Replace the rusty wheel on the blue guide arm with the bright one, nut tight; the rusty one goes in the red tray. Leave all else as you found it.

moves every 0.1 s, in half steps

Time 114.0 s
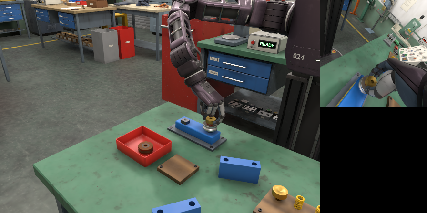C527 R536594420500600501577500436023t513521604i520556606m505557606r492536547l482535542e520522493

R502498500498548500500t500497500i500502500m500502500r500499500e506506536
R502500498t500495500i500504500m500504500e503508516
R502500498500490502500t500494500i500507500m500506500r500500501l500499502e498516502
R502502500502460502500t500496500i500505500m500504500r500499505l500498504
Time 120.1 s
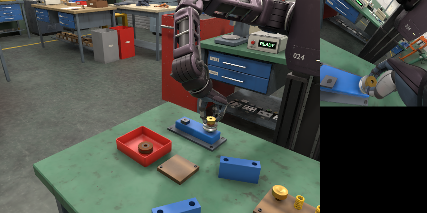C527 R536595420500600500591500542023t512521604i520556606m506557605r492536547l482535543e525512460

R502500500500620500500e461552632
R502498500500620500500e475546630
R502498500498620500500e489534623
R502500500498618502500t503514497e500518610
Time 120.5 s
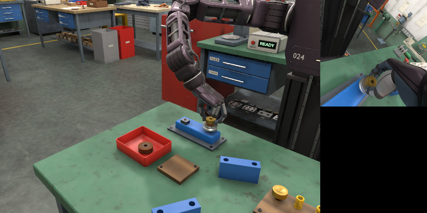C527 R536595420500600500588500452023t513521604i520556606m506558605r492536547l482535543e520521484

R502498500500602500500t501507499i499496499m500497499e507508588
R502498498498578500500t500499500i500499500m500499500e507508562
R502498500498548500500t500497500i500502500m500502500
R502500500t500496500i500504500m500504500e503506518
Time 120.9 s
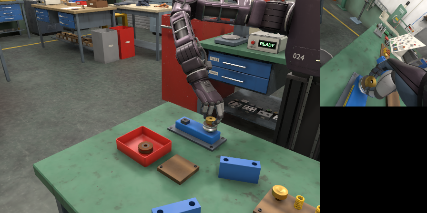C527 R536594420500600499555499417027t513519604i521558606m506560606r492536547l482535543e521522498

R502502500502482500500t500494500i499508500m500506500r500499502l500500501e498520498
R502502500502438502500t500496500i499507499m500504500r500498503l500499502
R502500500500404502500t500498500i500503499r500497504l500498505
R502500498500386500500m499500500r500499505
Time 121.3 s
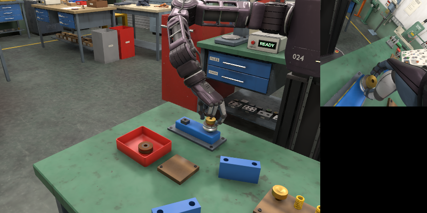C527 R536595421499600500586500449037t512515604i520565605m506564606r492534551l482533546e520527493

R504500498500380498500i500499500l500500503e495510402
R504500498500380500500m500499500r500501503l501500501e502486392
R504500500500380500500r500500502l501500501e513456381
R504500500500378502500l500500501e529430372
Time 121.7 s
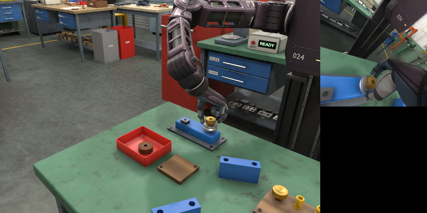C527 R536595420501600499596499529036t512515604i520564605m505564606r492534555l482533548e520525473

R502496500500378502500l500500502e547412369
R500496500500380502500e559416379
R500496500500378502500e561434400
R500498502500378502500
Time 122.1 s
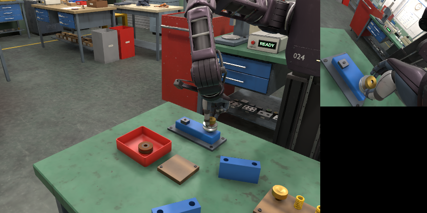C527 R536595420500600500543500590036t512515604i520564605m505563606r492534555l482533550e530510449

R502500502500378502500e538468456
R502498500500378500500
R502498500500380500500
R502498500500378500500
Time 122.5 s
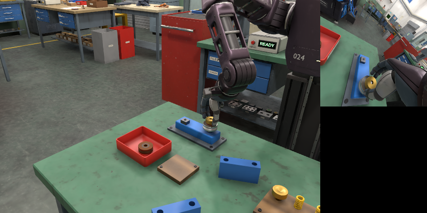C527 R536595420501600500471500596036t512515604i520564605m505563606r492534555l482533550e536504443

R504500500500378502500
R504500500500380502500
R502500500500380500500e488482531
R502498498500380500500e469496554
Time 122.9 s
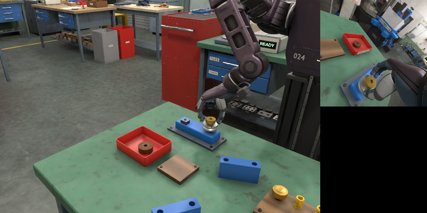C527 R536595421500600501406500533036t512515604i520564605m505563606r492534555l482533550e538498445

R502498498498380500500e460502570
R502500498498380500500e451514593
R502498498498380500500e441530627
R502500500498380500500t500501500i500499500m500498500e444546651
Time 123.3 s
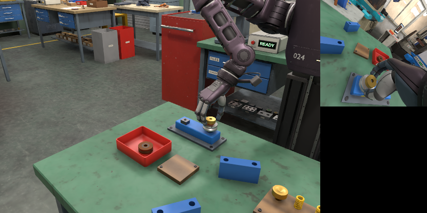C527 R536595420501600501412501452036t512515604i520564605m505563606r492534555l482533550e528501463

R500498500498392500500t500505500i500495500m500494500e460544646
R500498500498410502500e478536617
R500498496498440502500t500505500i500495500m500494500e490526575
Rt500504500i500501500m500500499
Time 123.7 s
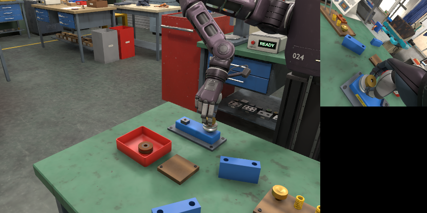C527 R536595420500600500450500413026t513520605i520560605m505558606r492534555l482533550e523508486

Rt500504500i500501500e497512518
Rt500501500i500499500m500498500
Rt501505499i500495499m500494499l500500499
R500500500500500500500r500500498l500500498
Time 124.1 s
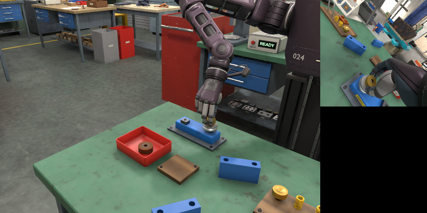C527 R536595420500600500450500413025t512521605i520559605m505558606r492534555l482533550e522509488

Rt501506498i499496499m500494498
Rt501508498i499496499m500494498r500500497l501500498
R502498500500508500500t501512497i499494499m499492498l501501498
R502498500500538500500t502519494i499491498m499489496r500500498e490540499
R502500500500572500500t502520494i499490498m499489496r500500498l500500498e483566483
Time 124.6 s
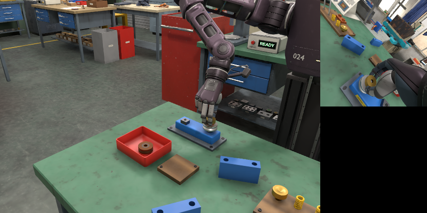C527 R536595420500600500443500418023t513522604i520558605m505556605r492534552l483534547e522512488

R502500500500600498500t502522493i499490498m500488496r500500498l500500498e489550439
R504500500502614500500t502524492i498488497m500487495r500500498e509488377
R502500498502620502500t502526490i498486496m500486494r499500498l500500498e535436344
R500500500502620502500t503529488i498485495m500484493r499501498e556424351
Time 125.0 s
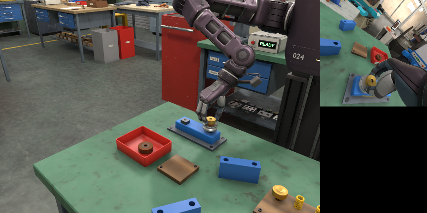C527 R536595420501600500405501468022t513522604i520557605m505556605r492534549l482534545e523512468

R500498502502622502500l500501499e565432374
R500498502502624502500l500501499e564450396
R500498500500622502500r500501499e544480429
R500498502500622502500e528496454
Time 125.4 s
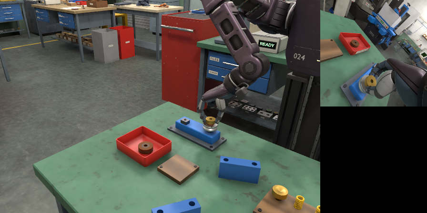C527 R536595420500600500418500558021t511522604i521556605m506556605r491535548l482535543e534503447

R500498502500622500500t505530487i497487496r500501499e511512475
R500498502500622500500
R500498502500622500500e490522501
R500498502500620500500
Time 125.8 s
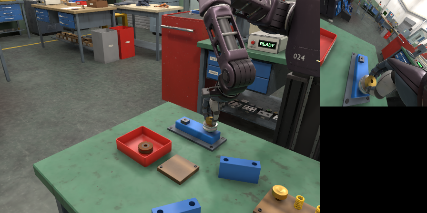C527 R536595420500600500478500598021t511522604i521556605m506556605r491536547l482535543e535506444

R500498502500620500500e479516523
R500498502500622500500t507530487r500501500l500501500
R500498502498622500500
R500498504498620500500e460518574
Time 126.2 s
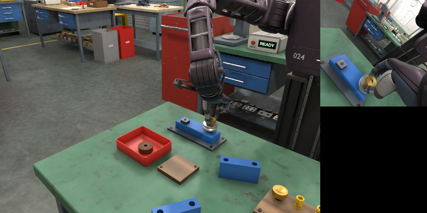C527 R536595420500600500557500582021t512522604i521556605m506556605r492536547l482535543e530510450

R500498504500620500500e454532601
R500498504500622500500e453544621
R500498504500624500500e459552636
R500498506498622500500e474550638
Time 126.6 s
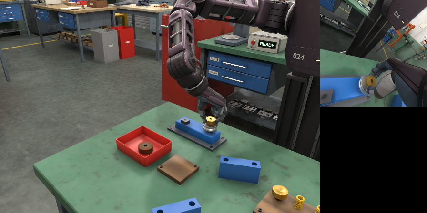C527 R536595420500600501600500502021t511522604i521556605m506556605r492536547l482536543e521517472

R500498504498620500500e489532627
R502498502498616502500e500516610
R502498500498596502500t514529488m497482492e505508584
R500496500498570500500t512521493i498491497m498487495
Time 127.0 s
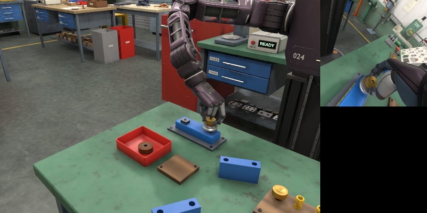C527 R536595420500600501578501438020t504524603i521555605m508558606r492536547l482536543e520522492

R500496500498536500500t505506499i499498499m500496499e504504532
R500498502498514502500t502498500i500502500m501502500
Rt503496500i500504500m501504500
Rt503493501i500505500m501505500
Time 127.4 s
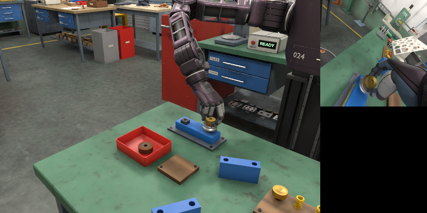C527 R536595420501600500562500422025t504522603i521558605m507560606r492536547l482536543e521522496

Rt506490501i499508500m500507499r500500503l500500502
Rt506494501m498505499r500498505l501498504
Ri499502500m498501500r500497504l501498505
Rt503500500r500499504
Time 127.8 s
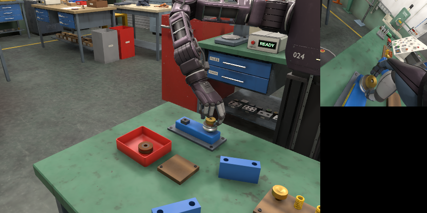C527 R536595420500600500562500422039t510514604i520565605m506566605r492534551l482534547e521522496

Rr500500504
R502500500500492500500t501501501l500500501
R502500500500462500500t501500501l500500501
R502500500500428500500
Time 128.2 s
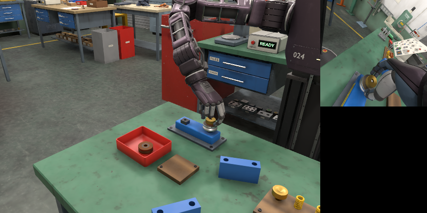C527 R536595421500600500569500428037t512514604i520564605m506565605r492534555l482534549e520523495

R502500498500400500500
R502498498500392500500t500505500i500496500m500495500l500499501
R504498498500404500500
R504498498500430500500t500505500i500496500m500494500e503494438
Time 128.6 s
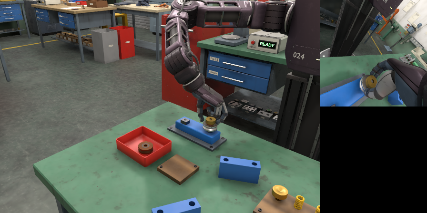C527 R536595420501600500599499487031t512517605i520561605m506561606r492534555l482533550e519528481

R502500500500462502500t500505500i500496500m500494500
R502498500500486502500t500505500i500496501m500494500
Rt500500499i500496500m500500499
Ri500494500
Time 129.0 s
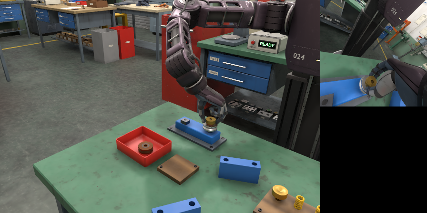C527 R536595420500600500600500504026t512519605i520557606m506559606r492534555l482533550e520526477

Rt501509498i499496499m499494498
Rt502521494i498491497m499487496r500500498l500501498
Rt502524493i498489497m499486496l501500498
Ri499489497r500500498l501500498
Rr500500498l501500498
Rr500500498
Rr500500498l500500498
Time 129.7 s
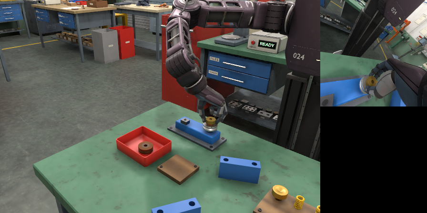C527 R536595420500600500600500504022t513522604i521556606m505557606r492534552l483533547e520526477

hold
Rr500500498l500500498
R502500500500516500500
R502500500500542500500
R500500500500562500500t501522493r500501498l500501499
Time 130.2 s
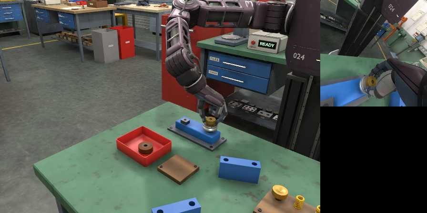C527 R536595420500600500600500492022t511522604i521556605m505557606r492534550l482533545e519526480

R500500500500572500500t503524492m500486495l500501499
R500500498500576500500t506526490i497488496m500484493r500501498l500501499
R502500498500578500500t509528489i497487495m500482492l500501499
R500498496500570500500t512529488i497487495m499481491r499501499e507478546
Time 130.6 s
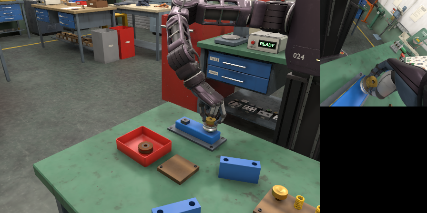C527 R536595421500600500584500445020t504524603i521554605m506558606r492535548l482534543e520525491

R500498496500554500500t515529488m498480491
R498498494500536500500t518529489
Rt521529488i496489496
R496498494498508502500
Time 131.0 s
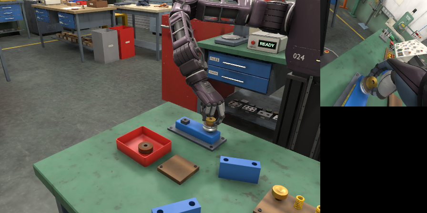C527 R536595421501600500568500426018t501525603i522553605m507558606r491536547l482535543e520522495

Rt522529487i496486495
hold
Rt515521493i497488496m499488495
Rt504506499i499496499m500496499
Rt500499500i500501500m500501500
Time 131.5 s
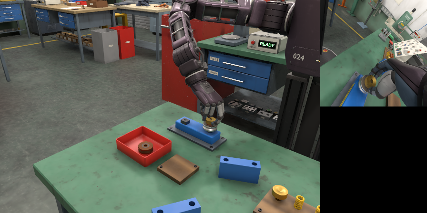C527 R536595420500600499567499425019t505524603i522556605m505556605r491536547l482535543e520522495

Rt500497500i500503500m500503500
Rt501494500i500505500m500504499
Rt506487501i500511500m500510499r500499504l500499503
Rt507490501i498510500m500510499r500499503
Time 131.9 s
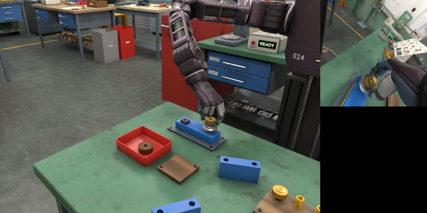C527 R536595420500600499566500425033t506517604i522563605m506563605r491535548l482535544e521522495

Rt506495501i498504500m500505500r500499505l501499505
Rm500499500r500499504l501499503
Rt502501500i500498500r500499504l500500502
Rr500500502l500500501
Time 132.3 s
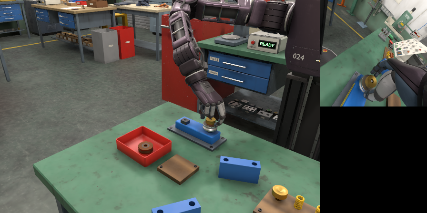C527 R536595420500600500566500425042t511512605i520567605m506567605r491534553l482533548e521521495

Ri500499500r500500502l500500501
hold
Rl500500501
hold
Rl501500501
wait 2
R504490498t500493500i500507500m500507500
R504478498t500489500i500511500m500511500
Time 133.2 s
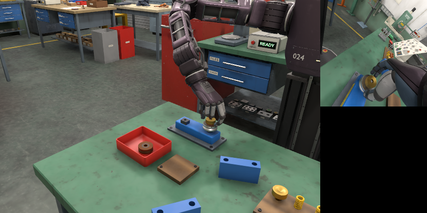C527 R536594420500600500566500425043t512511604i520568606m506568605r491534556l482533550e521521495

R502456500i500509500
R502436500
R502418500
R502410500
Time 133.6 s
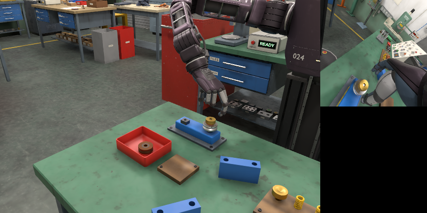C527 R536583420500600499566500425062t512502604i520576606m506577605r491534556l482533550e522516498

R502426500
R504450500
R502474498
hold
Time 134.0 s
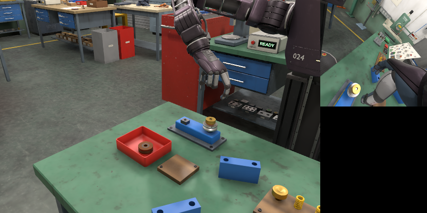C527 R536572420500600499566500425062t512502604i520576606m506577605r491534556l482533550e523512500

hold
hold
hold
hold
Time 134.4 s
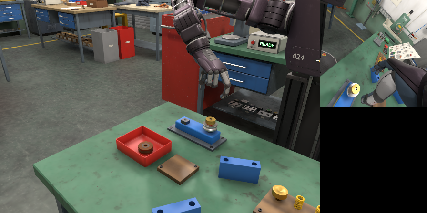C527 R536571420500600500566500425062t512502604i520576606m506577605r491534556l482533550e523512500

hold
hold
hold
hold
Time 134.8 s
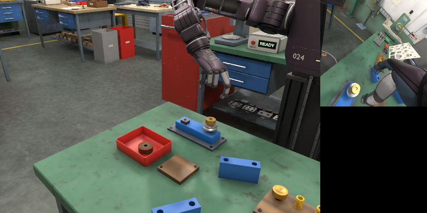C527 R536571420500600500566500425062t512502604i520576606m506577605r491534556l482533550e523512500

done
